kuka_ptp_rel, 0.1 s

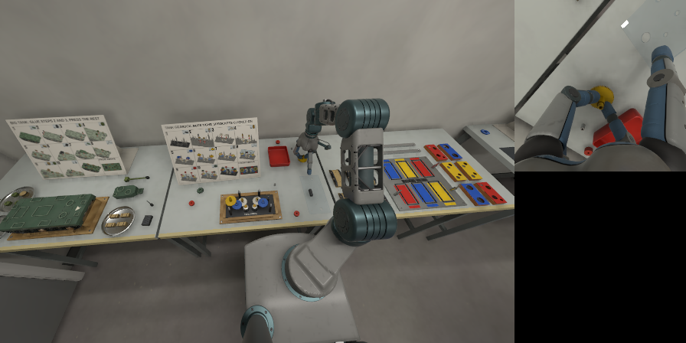R joints 54 -54 43 89 0 47 -93, 600 -133 41, 1 0 -100, -5 100 0, 9, tips 0 -14 157, 110 0 149, 0 14 157, -110 0 149. Torso joints 573. Base. Camera 12 157 755, 58 -4 -82, -7 -100 0

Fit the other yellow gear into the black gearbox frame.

PTP_REL {A1 0.52, A2 -2.99, A3 -3.12, A4 4.36, A5 0.03, A6 -1.13, A7 2.71}
GRIP(0.0)
